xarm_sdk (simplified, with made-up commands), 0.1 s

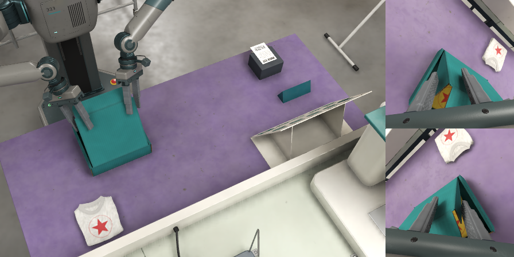R 666 -125 201, 50 17 -85, -55 -69 -47, 53. L 667 78 200, 49 -17 -85, 55 -70 46, 54. Base. Camera 1698 -226 1669, -48 27 -84, 45 89 2
right.set_servo_cartesian([665.8, -125.2, 201.4, -151.3, -14.6, -46.5])
right.set_gripper_position(350)
left.set_servo_cartesian([666.9, 77.9, 200.4, 151.9, -14.8, 45.9])
left.set_gripper_position(359)
base.move(0.0, 0.0, 0.0)

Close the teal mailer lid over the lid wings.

right.set_servo_cartesian([648.7, -125.4, 182.4, -147.6, -18.1, -47.0])
right.set_gripper_position(345)
left.set_servo_cartesian([649.5, 77.5, 182.4, 147.8, -18.2, 46.5])
left.set_gripper_position(357)
base.move(0.0, 0.2, 0.0)
